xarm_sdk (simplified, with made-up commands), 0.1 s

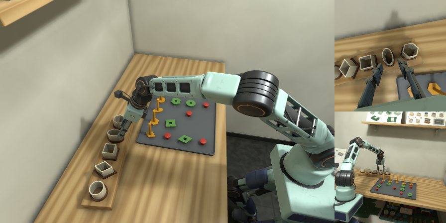R 748 -50 926, 45 6 -89, 12 -99 0, 52. Base. Camera 454 461 1606, 13 -69 -71, -98 -20 1
arm.set_servo_cartesian([748.3, -50.1, 925.6, -179.8, -26.9, 6.9])
arm.set_gripper_position(323)
base.move(0.0, 0.0, 0.0)

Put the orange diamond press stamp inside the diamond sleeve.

arm.set_servo_cartesian([702.0, -70.1, 946.5, -179.9, -26.3, 5.1])
arm.set_gripper_position(286)
base.move(0.0, -0.1, 0.0)
